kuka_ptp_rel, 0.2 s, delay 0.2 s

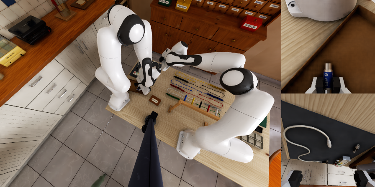R joints 10 51 43 96 -9 36 -70, 516 189 120, -20 41 -89, -90 -44 0, 80. L joints -2 18 29 163 -18 41 13, 218 257 16, -52 35 -78, 56 83 0, 13. Camera -112 30 886, 31 20 -93, 53 -85 0

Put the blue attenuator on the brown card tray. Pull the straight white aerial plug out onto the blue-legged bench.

L: PTP_REL {A1 0.03, A2 0.06, A3 -0.03, A4 -0.03, A5 -0.03, A6 -0.01, A7 0.04}
L: GRIP(32.1)
